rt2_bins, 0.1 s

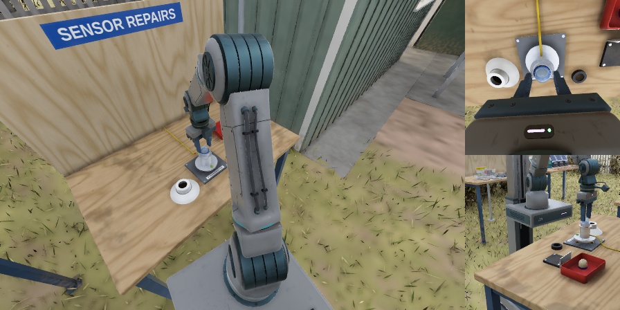R 530 -83 130, 0 0 -100, 22 -97 0, 44. Base. Camera -8 108 694, 57 -35 -74, -53 -85 0

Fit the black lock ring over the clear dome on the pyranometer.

0 126 121 138 128 128 138 152 128 128 128
